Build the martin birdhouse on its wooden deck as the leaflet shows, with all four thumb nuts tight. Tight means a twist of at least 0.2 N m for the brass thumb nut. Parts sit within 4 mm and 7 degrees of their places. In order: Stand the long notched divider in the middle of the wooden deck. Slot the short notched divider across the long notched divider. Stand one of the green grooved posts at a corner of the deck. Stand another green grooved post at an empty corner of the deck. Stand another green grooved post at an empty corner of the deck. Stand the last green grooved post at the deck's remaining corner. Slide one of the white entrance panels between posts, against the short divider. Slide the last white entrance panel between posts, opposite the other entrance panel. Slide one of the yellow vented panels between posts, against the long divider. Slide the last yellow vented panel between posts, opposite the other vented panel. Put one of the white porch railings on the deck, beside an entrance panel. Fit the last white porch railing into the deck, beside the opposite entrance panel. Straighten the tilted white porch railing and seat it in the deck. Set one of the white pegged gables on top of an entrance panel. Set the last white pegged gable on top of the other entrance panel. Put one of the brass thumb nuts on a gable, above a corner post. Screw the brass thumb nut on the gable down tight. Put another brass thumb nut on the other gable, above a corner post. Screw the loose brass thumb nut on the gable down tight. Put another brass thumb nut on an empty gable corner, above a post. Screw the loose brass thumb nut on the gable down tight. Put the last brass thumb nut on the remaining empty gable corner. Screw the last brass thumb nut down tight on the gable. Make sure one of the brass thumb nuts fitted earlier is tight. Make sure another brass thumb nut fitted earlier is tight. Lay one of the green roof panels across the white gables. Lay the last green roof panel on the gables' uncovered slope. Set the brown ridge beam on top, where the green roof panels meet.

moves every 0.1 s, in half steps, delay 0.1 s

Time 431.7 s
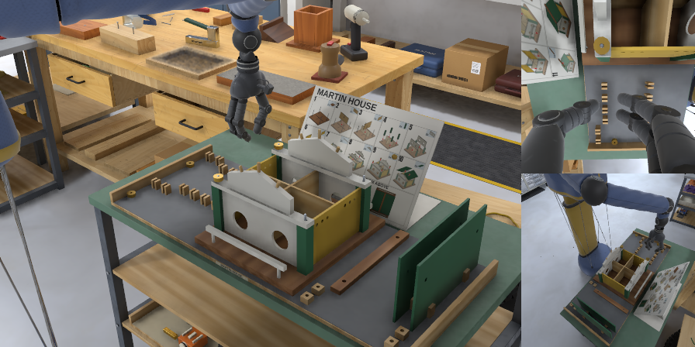C529 R481689666500600499429499430028t500474677i515525678m485525678e498559568

R422544551501486498500
R422544553503486499500
R422544553502486501500e456534569
R424544553500486500500
R424542553500486500500
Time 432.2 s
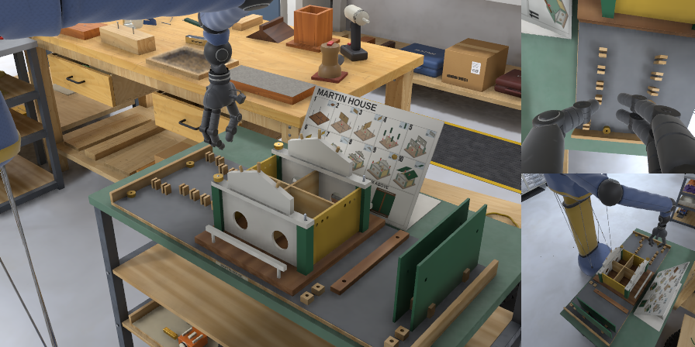C529 R460702681500600499439499421028t500474677i515525678m485525678e486568587

R422544553503488499500
R422546553503488499500e443554558
R424546552500486500500e437554558
R432548548500488500500
R453548532503492499500
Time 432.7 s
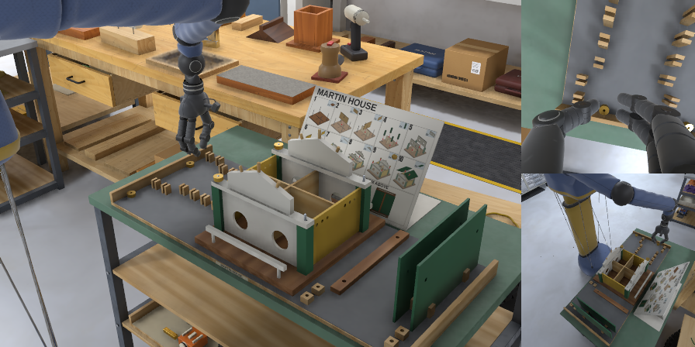C529 R439717697500600499449499414028t500474677i515525678m485525678e470581604

R475542517503496499500
R490530503
R496516499
R499508497
R498504499
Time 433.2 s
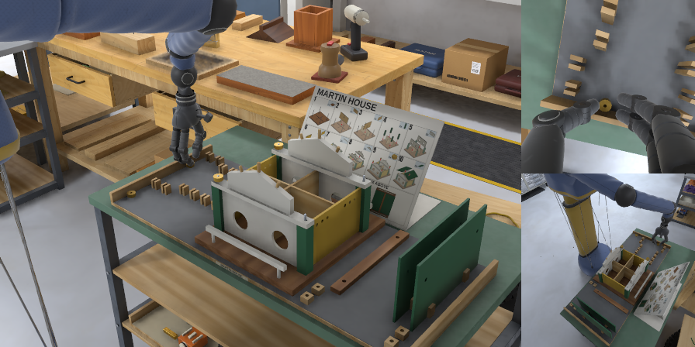C529 R437724698500600499450499413028t500474677i515525678m485525678e466586606

hold
hold
hold
R497500501
R498506506
R499514508500498500500
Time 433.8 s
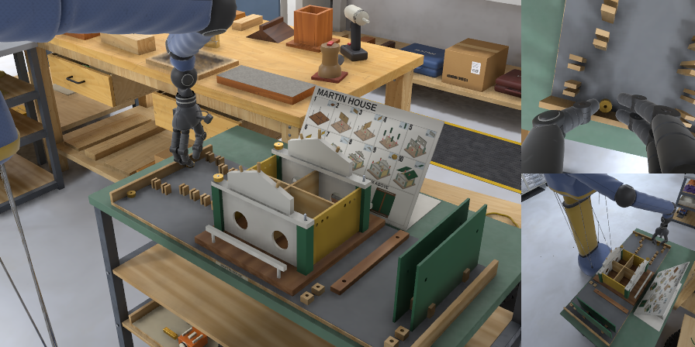C529 R437725698500600500450500413028t500474677i515525678m485525678e465587607

R498520506
R497520501
R498512499
hold
R496500499
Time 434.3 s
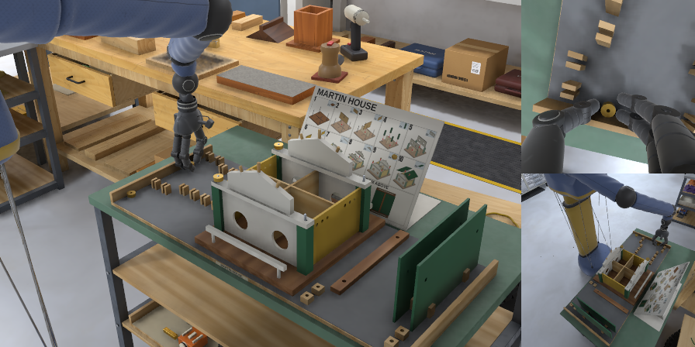C529 R437729699500600500451500413028t500474677i515525678m485525678e464589607

Rt500504500i500495500m500496500
Rt500505500i500494500m500495500
Rm500495500
Rt500505500i500494500m500495500
Rt500506500i500494500m500499500
Rt500501500i500494500
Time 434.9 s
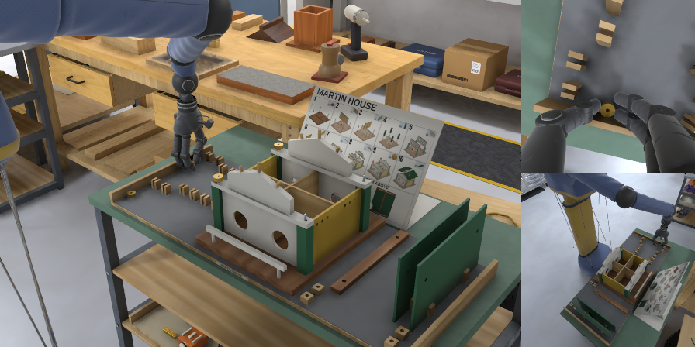C529 R437729700500600500451500413019t500477677i515518678m485520679e464589607

Ri500494499
Rt500500499i500494500
Ri500495500
Ri500495500
Rt500504499i500499499m500497499
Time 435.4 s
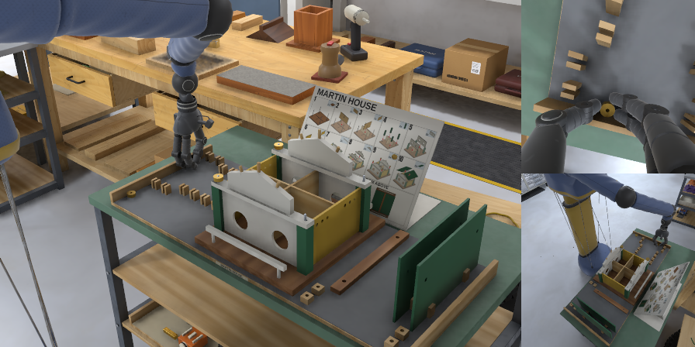C529 R437729699500600500451500413016t500477677i515510678m485521678e464589607

Rt500508498i500498498m500494498
Rt500511496i500496497m500492497
Rt500511496m500492497
Rt500509497m500491497
hold
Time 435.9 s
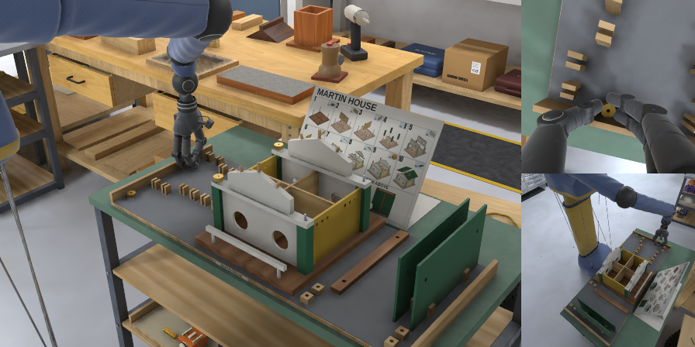C529 R437729699500600500451500413010t500480676i515505676m485520678e464590607

hold
R500498494
R504496489
R508496484
R510496482
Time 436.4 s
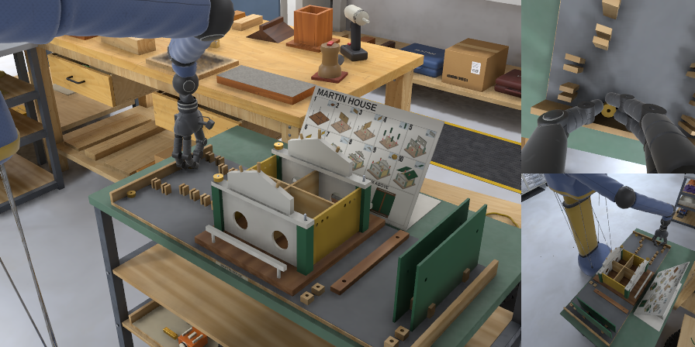C529 R438729697500600500451500413009t500481676i515505675m485521678e466589606

R510498484
R504500489
hold
Rt500505498m500492498
Rt500502499m500497499
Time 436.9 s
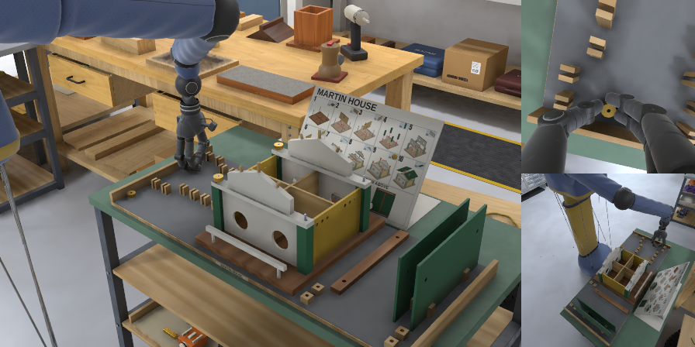C529 R440729695500600500451500413009t500481676i515505675m485521678e468589604

Rt500499500i500501500m500501500
Rt500498500i500503500m500502500
Rm500502500
hold
Rt500496500i500504500m500505500
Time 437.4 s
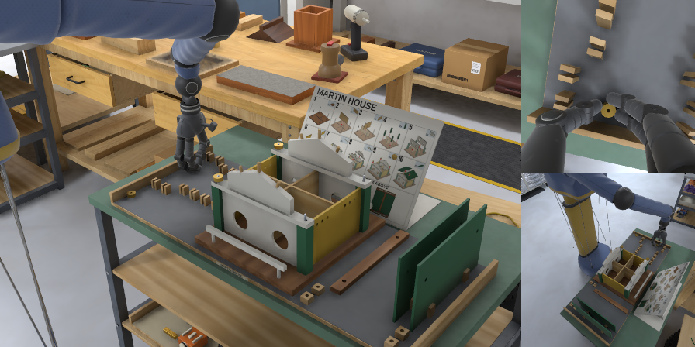C529 R440729695500600500451500413013t500478676i515507675m485522678e468589604

Rt500495500
Rm500506500
R498498499t500496500
Rt500495500i500508501m500506500
Rt500494501i500513502
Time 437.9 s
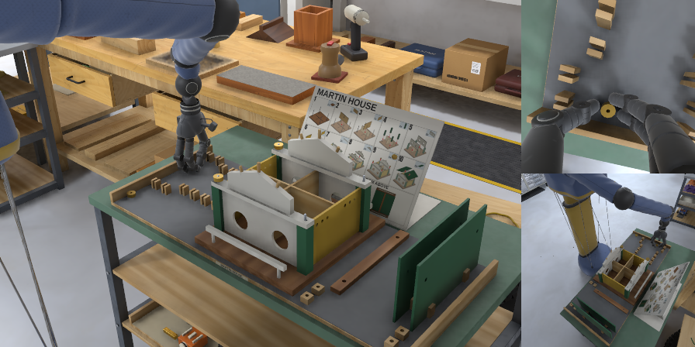C529 R440729695500600500451500413024t500473676i515511675m485528678e468589604

R498494499t500497501i500513502
R498484499t500501501i500510502m500499501
R498474499t500503500m500496500
R498470499t500503500
R497474501i500499500m500499500
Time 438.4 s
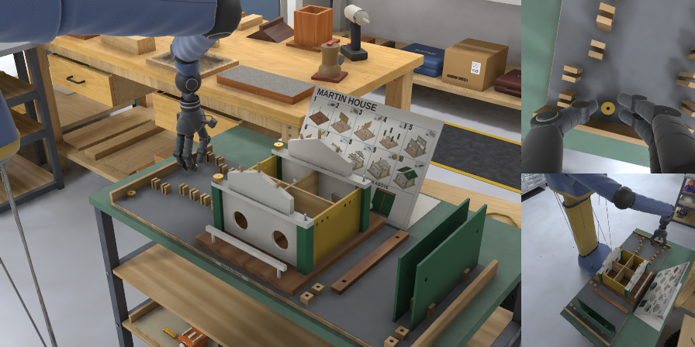C529 R440725694500600500451500413032t500472677i515525678m485528678e469586603

R497484501t500505499i500496499m500497499
R496494501t500501500i500501500m500498500
Ri500501500
Rt500498501
R498496499
R498488499t500499500
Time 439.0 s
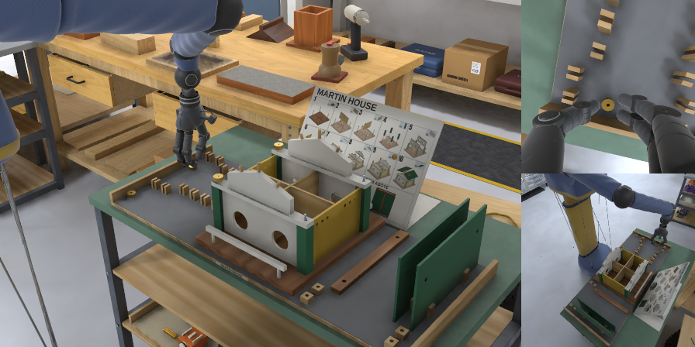C529 R440723695500600500451500413029t500474677i515525678m485526678e470585603

R497478501
R493472508500496500500
R489474513500494500500
R490496511
R494522504498498499500
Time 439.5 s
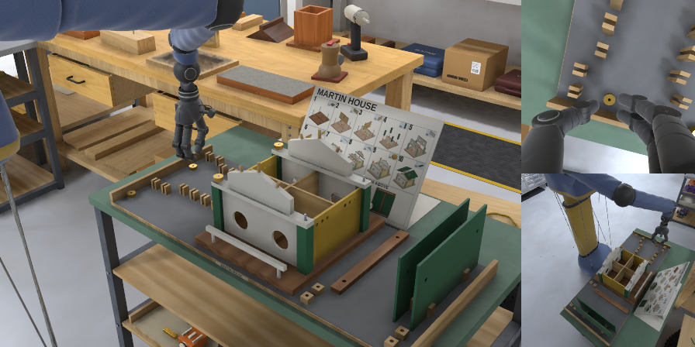C529 R439718697500600500453500412029t500473677i515525678m485526678e469583604

R498526499
R500514500
R496506499
R496504499
hold
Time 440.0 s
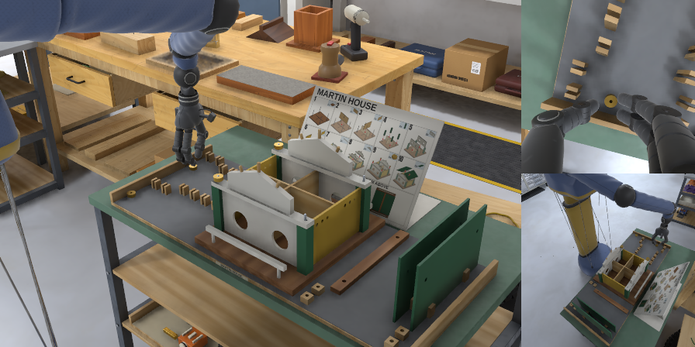C529 R439723697500600499454499411029t500473677i515525678m485526678e467586605

hold
hold
R496508499
R496520499
R498526499e487516508
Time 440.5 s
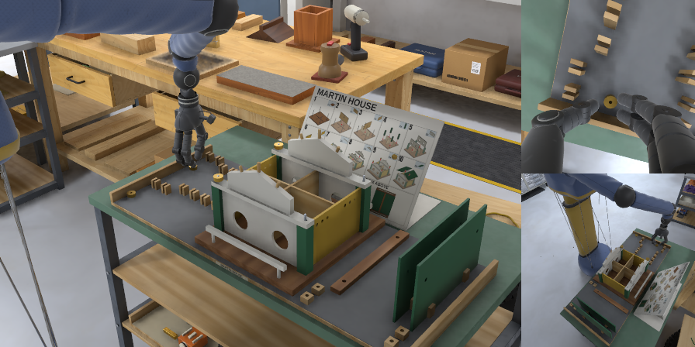C529 R439726697500600499454499411029t500473677i515525678m485526678e467587605

R498522499
R498510499
R498502499
Rt500504500i500496500m500495500
hold
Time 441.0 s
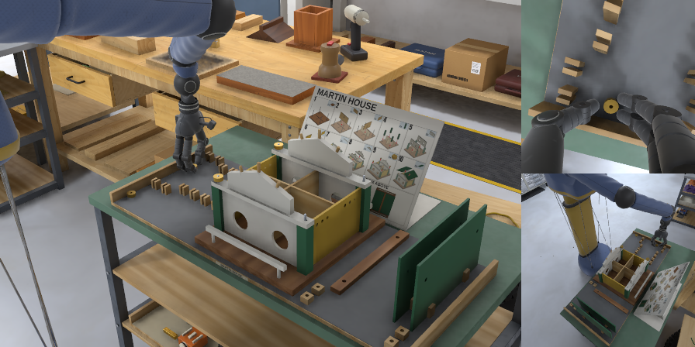C529 R439729697500600500454500411028t500474676i515524678m485525678e466588606

R498500499500500500500i500496500m500495500
Rt500505500i500496500m500495500
Rt500505500i500496500m500495500
Rt500505500i500496500m500495500
Rt500506500i500496500m500495500
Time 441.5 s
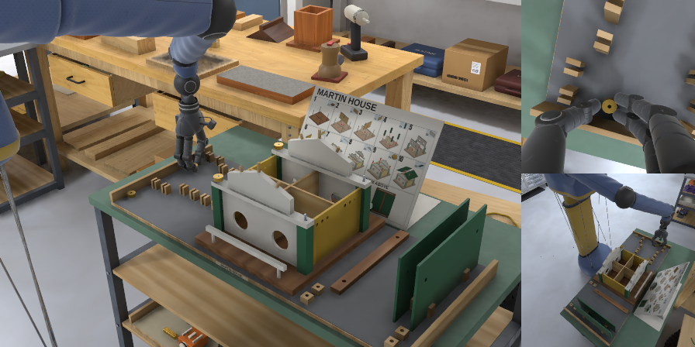C529 R439729697500600500454500411019t500477677i515518678m485518678e466588606

Rt500506499i500496500m500495500
Rt500502499i500495500m500500499
Rt500506498i500498499m500497499
Rt500511496i500494497m500493497
R497502497t500517494i500491496m500489496
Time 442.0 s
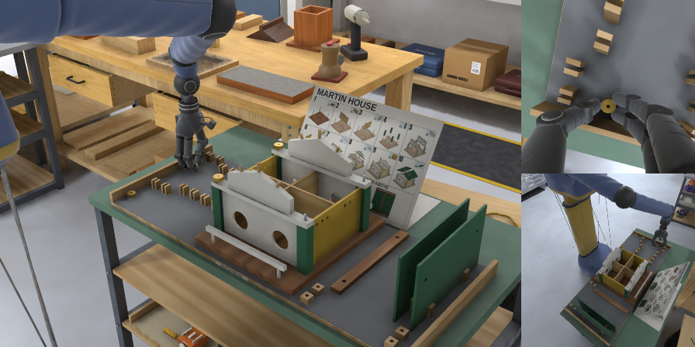C529 R439729697500600500454500411016t500477677i515516678m485516678e466588606

Rt500517493i500490496m500489496
Rt500516494
hold
Rm500489496
hold
R496494499
R496480499
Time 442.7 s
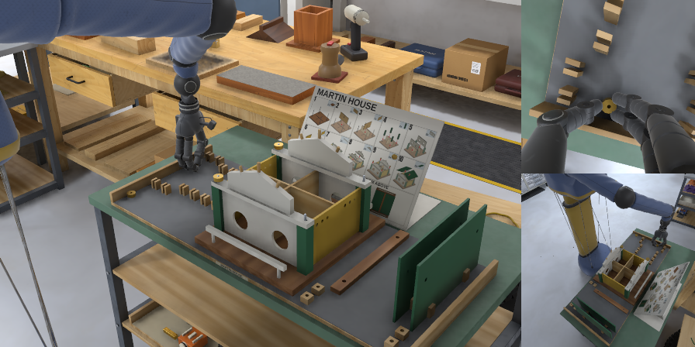C529 R439729697500600500454500411013t500480676i515516678m485515678e466588606

R499456496
R504428489500498500500
R515420469500494500500
R532430441498492499500
R540442423498490499500
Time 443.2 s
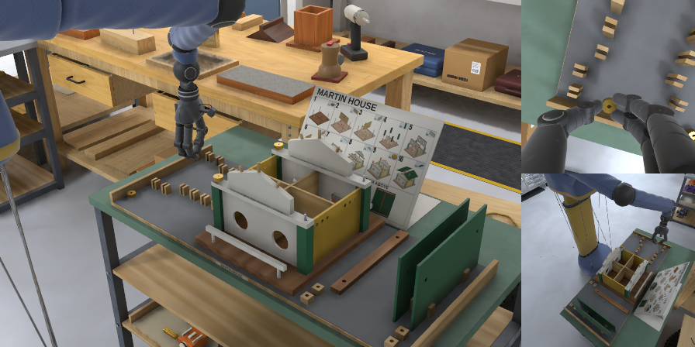C529 R442714692501600500457501410013t500480676i515516678m485515678e476577598

R544446418499488502500
R547446417499488502500e558452432
R547448417497488501500
R544448418497488501500
R543450415498488499500
